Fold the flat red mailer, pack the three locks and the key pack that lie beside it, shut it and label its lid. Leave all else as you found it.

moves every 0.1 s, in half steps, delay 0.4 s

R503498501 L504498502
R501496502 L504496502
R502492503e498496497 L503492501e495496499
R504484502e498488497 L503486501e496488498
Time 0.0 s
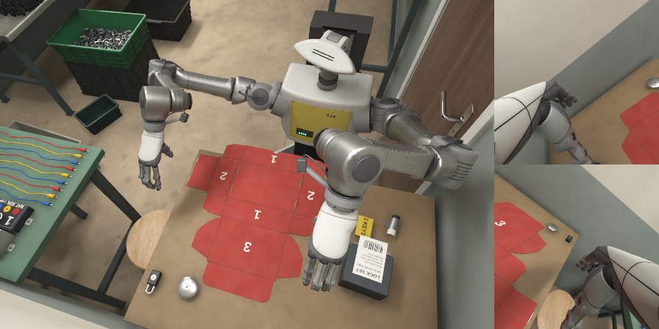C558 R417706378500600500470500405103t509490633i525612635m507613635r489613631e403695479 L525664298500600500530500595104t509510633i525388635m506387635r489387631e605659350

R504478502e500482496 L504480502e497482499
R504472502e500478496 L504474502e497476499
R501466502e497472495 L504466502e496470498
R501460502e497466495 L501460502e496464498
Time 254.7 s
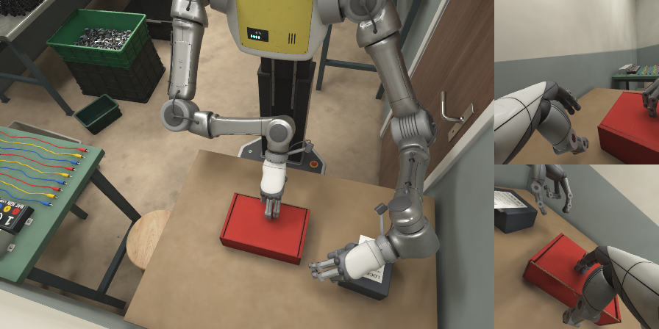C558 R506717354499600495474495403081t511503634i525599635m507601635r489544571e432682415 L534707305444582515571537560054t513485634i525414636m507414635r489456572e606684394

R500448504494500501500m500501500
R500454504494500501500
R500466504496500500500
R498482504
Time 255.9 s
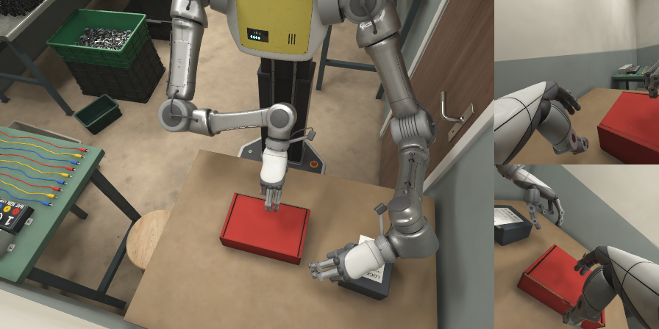C558 R506705354497599490474489404079t511503634i525599635m507598636r489544571e432679412 L534707305444582515571537560054t513485634i525414636m507414635r489456572e606684394

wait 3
R498494504 L499492503
R498480504e500482500 L499480503e499478494
R499462503e500464500 L499462503e497460495
R499450503e502454499 L499450503e496452493
R498448504e501454497 L498448504e496454493
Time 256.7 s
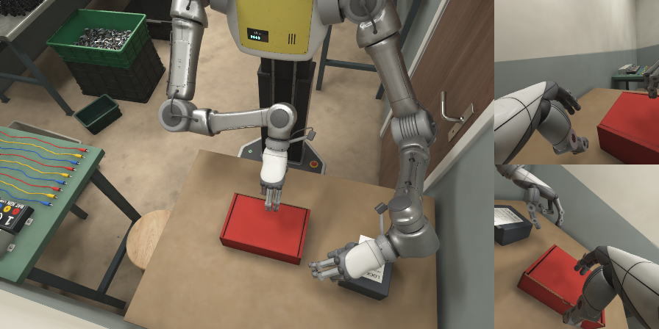C558 R506705354497599490474489404079t511503634i525599635m507598636r489544571e432679412 L534707305444582515571537560054t513485634i525414636m507414635r489456572e606684394

R498450504e501454497 L498450504e496454493
R498454501e501456497 L498454501e497454495
R498460501e500458500 L499458503e495458496
R499470503e499460503 L498468504e492460498
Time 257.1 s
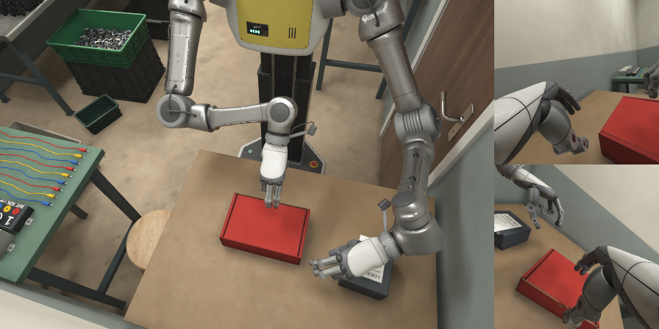C558 R506698354497599490475489404079t511503634i525599635m507598636r489544571e432672412 L535700305444582515571537560054t513485634i525414636m507414635r489456572e607677394

L498484504
hold
hold
hold
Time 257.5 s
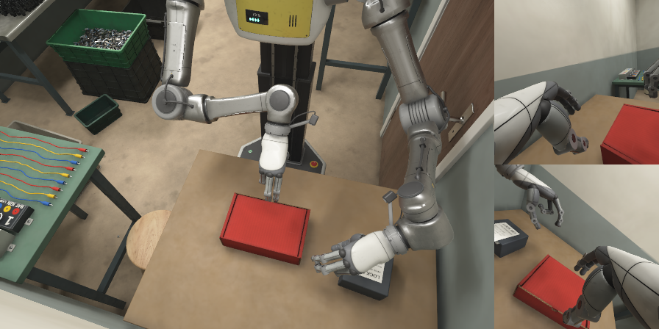C558 R506688354497599490475489404079t511503634i525599635m507598636r489544571e432663411 L535690305444582515571537560054t513485634i525414636m507414635r489456572e607668394

hold
R490500499500490500500t500502500i500498500m500498499 L519496500493494500500t500498500i500502500m500501500
R479506492503480501500t501506500i500494500m500495499 L538498498487486501500t501495500i500505500m500505500
R469512488503474501500t501509500i500491500m500492500 L552502506480480502500m500508500
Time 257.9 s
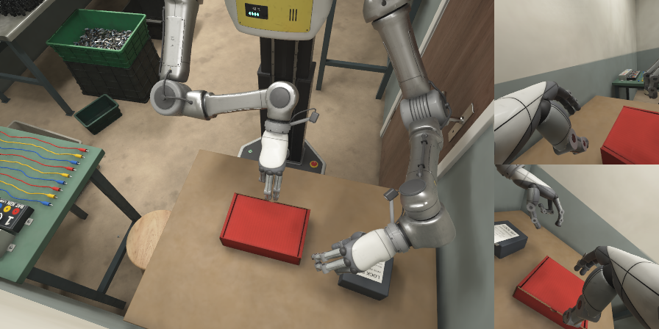C558 R506686354497599490474489404079t511503634i525599635m507598636r489544571e432660412 L534688305444582515571537560054t513485634i525414636m507414635r489456572e607665394

R466514486503468501500t502511500i500490500m500490500 L557508517476476503500t501495500i500505500m500504500
R463514485503466501500t502511500i500489500m500489500 L555518537474476504500t501496500i500505500m500504500
R463514485504464500500t502511500i500489500m500489500e436468506 L548526553474476504500t501496500i500505500m500503500
R462514483504464500500t502510500i500489500m500489500e439464506 L548530560474474504500t501497500
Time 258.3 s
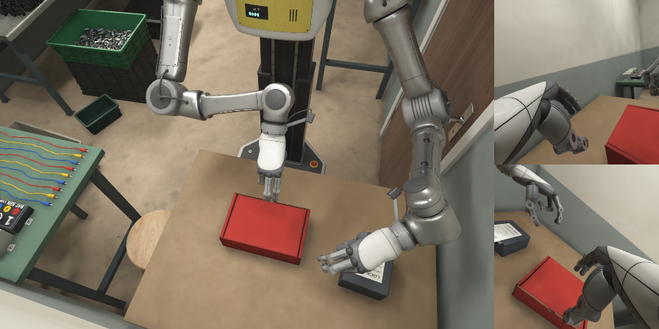C558 R504687353497600491482490402075t511504634i525597635m507596635r489544571e428659412 L539688304444582508567540562051t513483634i525416636m507415635r489456572e609666398

R462514483503466501500t501509500i500489500m500489500e446468507 L546530561474474504500t500497500m500501500
R464514482503466501500t501509500i500490500m500490500e450468506 L545530559474476504500t501490498i500506499m500504499r500500497
R464516482504466500500t501508500i500495500m500495500e455466506 L547532558474476504500t500499500i501500500m500501500r500501500
R464516482504466500500t500498500i500499500m500499500e458464504 L547532558474476504500t500496500i500502500m500503500r500500499
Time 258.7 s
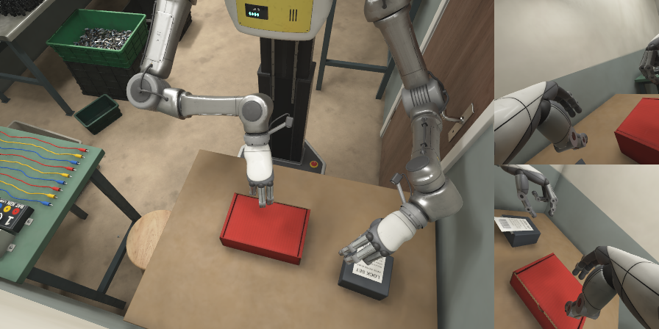C558 R497691349498600493507493400049t513518634i525583635m507583635r489544571e414654414 L551692309443580482555553564039t514478634i525422636m507422635r489456572e615675418

R465514484503464501500t500506499i500495499m500496499r500500499e463462501 L545532559474474504500t499504501i500497500m500499501r500500502
R465514484503464501500t500499500i500499500m500499500r500500501e468458498 L545532559474474504500r500500501
R464514482504466500500t500503500i500499500m500499500e473454493 L544532558474476504500i500498500
R462516483504466500500t500503500i500499500m500498500r500499500e478450487 L546532557476476503500m500499500
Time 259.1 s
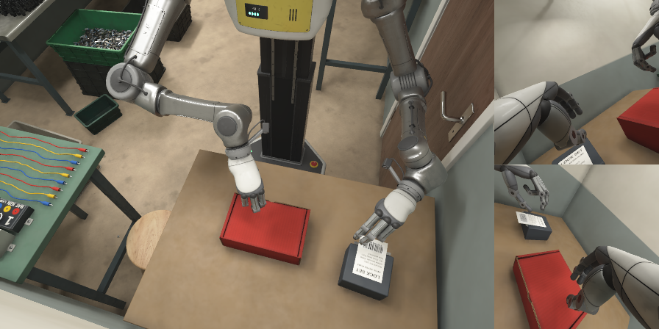C558 R489695345499600496533496406026t515528634i525571635m507571635r489544571e403647415 L562698321447573457541567562028t515471633i526427635m507425634r489456570e614682443

R464514482503466501500t501513497i499493498m500493498r500500497 L541536550476476503500e412524560
R464514482503466501500t500500501i500501500m500500501r500499500 L526544529480482502500e427520525
R466514483504468500500t500498501m500502501r500500501 L511552503487488501500e452516489
R470512485503472501500t499494502m500504501 L500548484493494500500e471514471
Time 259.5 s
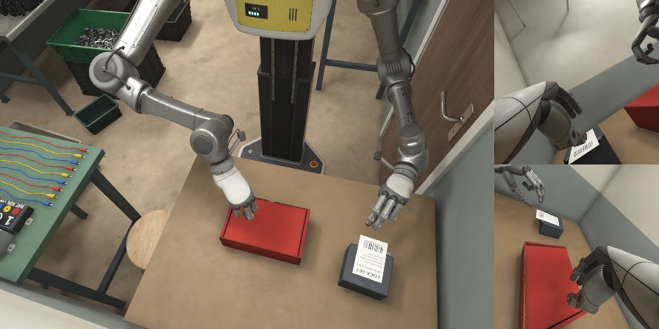C558 R482698341499600498557499418023t515530634i525569635m507570635r489544571e397638414 L572705333456561434528579554034t515474634i526424635m507424635r489457572e607686465

R479508489503478501500i500501501 L491534477497498499500e482510466
R489502497 L492518486
hold
hold
